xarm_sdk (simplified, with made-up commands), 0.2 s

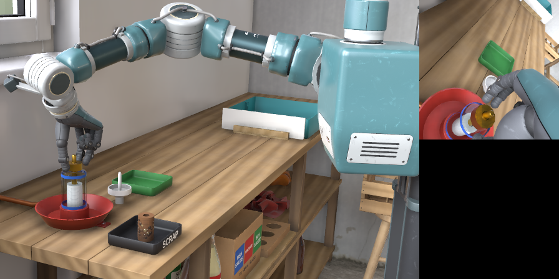R 603 -119 129, 1 -1 -100, -35 -94 0, 45, tips 15 17 124, 24 76 125, 6 77 125, -10 40 63, -22 39 56. Base. Camera 306 1106 502, 1 -97 -25, -100 -2 4
arm.set_servo_cartesian([602.9, -119.5, 129.2, 179.9, -0.7, -20.6])
arm.set_gripper_position(395)
arm.move_thumb(14.9, 17.1, 124.0)
arm.move_index(23.5, 76.5, 125.0)
arm.move_middle(6.2, 77.0, 125.0)
arm.move_ring(-10.1, 40.4, 62.8)
arm.move_little(-21.8, 39.4, 55.7)
base.move(0.0, 0.0, 0.0)

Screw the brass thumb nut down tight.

arm.set_servo_cartesian([603.2, -119.8, 130.6, 179.9, -0.6, -8.6])
arm.set_gripper_position(400)
arm.move_thumb(15.0, 16.7, 124.0)
arm.move_middle(6.2, 77.1, 124.9)
arm.move_ring(-10.1, 40.2, 65.7)
arm.move_little(-20.8, 39.4, 59.7)
base.move(0.2, 0.0, 0.0)
